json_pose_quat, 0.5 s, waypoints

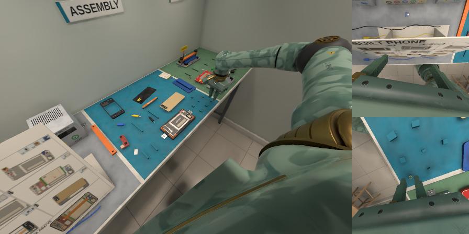R 466 -510 860, 1 1 -100, 100 9 1, 21. L 361 346 1099, 1 0 -100, 0 -100 0, 110. Base. Camera 145 -42 1328, 52 -35 -78, -55 -83 0
{"right": {"position": [0.466, -0.510, 0.860], "rotation": [0.001, -0.675, -0.738, -0.006], "gripper": 0.021}, "left": {"position": [0.361, 0.346, 1.099], "rotation": [0.000, -1.000, 0.000, -0.004], "gripper": 0.110}, "base": [0.000, 0.000, 0.000]}

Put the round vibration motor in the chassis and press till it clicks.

{"right": {"position": [0.468, -0.514, 0.849], "rotation": [-0.002, -0.676, -0.737, -0.005]}, "left": {"position": [0.361, 0.347, 1.099], "rotation": [0.000, -1.000, 0.000, 0.000]}}
